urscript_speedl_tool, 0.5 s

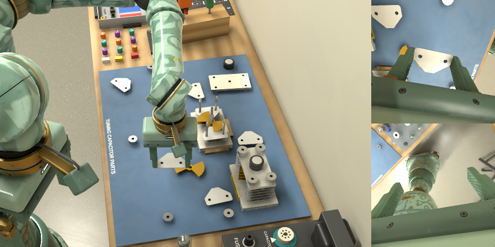R -178 556 361, 0 100 0, -30 0 -95, 110. L -32 896 721, 0 100 -1, -100 0 -1, 61. Base. Camera 1864, 0 73 68, 100 0 0

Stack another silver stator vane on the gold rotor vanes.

speedl(in_tool([0.000, 0.000, 0.000, 0.00, 0.00, 0.00]), a=5) # right
rq_move(0) # right
speedl(in_tool([-0.184, -0.178, -0.035, 0.00, -0.01, -0.28]), a=5) # left
rq_move(136) # left
set_base([0.000, 0.000, 0.000])
